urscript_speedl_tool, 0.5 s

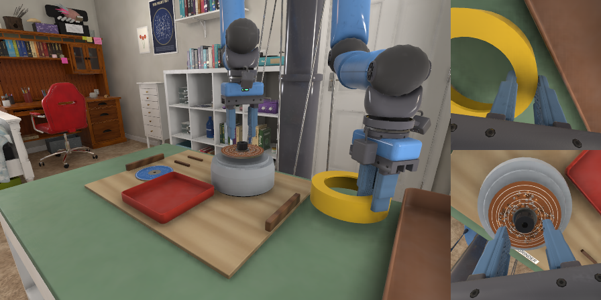R 39 145 597, -1 100 0, -97 -1 -24, 44. L 264 226 388, 0 100 1, 19 1 -98, 25. Base. Camera 295, -1 31 95, 100 2 0

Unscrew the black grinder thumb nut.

speedl(in_tool([0.003, -0.004, -0.001, 0.00, -0.01, 0.00]), a=5) # right
rq_move(135) # right
speedl(in_tool([0.000, -0.001, 0.005, 0.00, 0.00, 0.00]), a=5) # left
rq_move(254) # left
set_base([0.000, 0.000, 0.000])
